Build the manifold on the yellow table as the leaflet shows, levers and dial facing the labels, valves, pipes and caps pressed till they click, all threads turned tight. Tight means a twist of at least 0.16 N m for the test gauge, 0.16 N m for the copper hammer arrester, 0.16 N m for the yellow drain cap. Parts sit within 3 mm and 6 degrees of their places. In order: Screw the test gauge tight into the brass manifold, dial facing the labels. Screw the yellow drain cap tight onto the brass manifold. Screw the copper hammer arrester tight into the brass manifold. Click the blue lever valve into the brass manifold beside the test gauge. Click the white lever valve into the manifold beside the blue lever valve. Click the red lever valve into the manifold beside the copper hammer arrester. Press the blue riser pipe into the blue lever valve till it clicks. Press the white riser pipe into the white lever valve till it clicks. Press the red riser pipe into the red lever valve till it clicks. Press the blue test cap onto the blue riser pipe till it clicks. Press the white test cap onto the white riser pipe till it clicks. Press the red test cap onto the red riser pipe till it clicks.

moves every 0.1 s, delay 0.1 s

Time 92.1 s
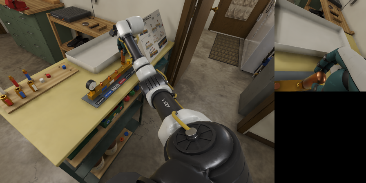C547 R483603435498600504454495589020t515528624i523563625m506563625r490543556l478542551e520585341 E450544

hold
hold
hold
hold
hold
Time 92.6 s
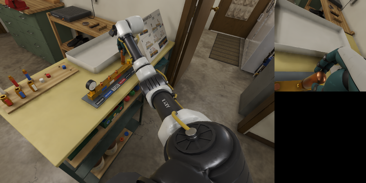C547 R483603434498600504454495589020t515528624i523563625m506563625r490543556l478542551e521585341 E450544

hold
hold
R499504499
R497510501
R498513500
R499510499
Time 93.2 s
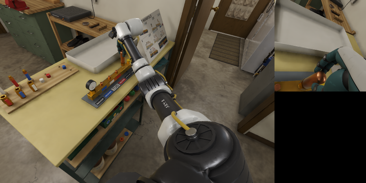C547 R482607435498600504454495589020t515528624i523563625m506563625r490543556l478542551e520586340 E450544

R501509498
R501508498
R501504498
R500501498500501500500
R499501498500508500500
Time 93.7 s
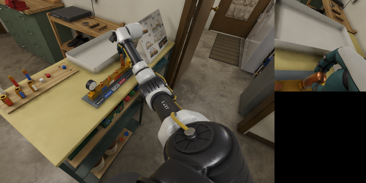C547 R483611435498600505454495589020t514529624i523563625m506564625r490543556l478542551e520588340 E450544

R499500498500516500500
R500500498500520500500
R500500498500521500500i500495499m500492497
R500500498499521500500
R500500498499521500500
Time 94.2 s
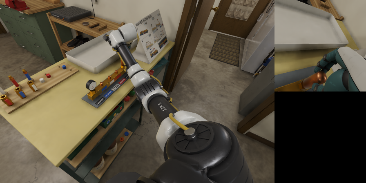C547 R483611436499600506481494598020t513528624i524562625m506564625r490543556l478542551e516590338 E450544

R500500498500521499500
R500500498500522499500
R500500498500522500500
R500500498500520500500
R501496498500513500500
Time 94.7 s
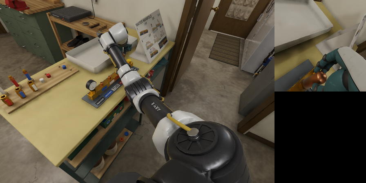C547 R483611436501600505517495598020t513528624i524562625m506564625r490543556l478542551e507588337 E450544

R500493498
R501492498t503512497m499491496
hold
hold
hold
